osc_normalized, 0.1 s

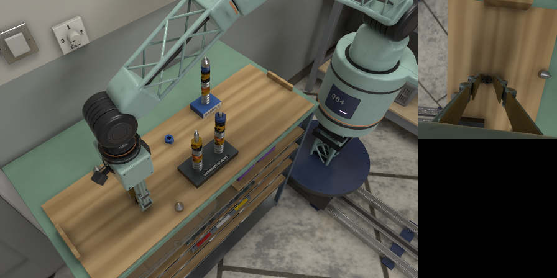R 999 -162 35, 0 0 -100, -4 -100 0, 43. Camera 1145 269 858, -42 -43 -80, -72 69 0

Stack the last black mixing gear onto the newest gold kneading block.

[0.001, 0.000, -0.004, 0.000, 0.004, -0.001, 0.76]
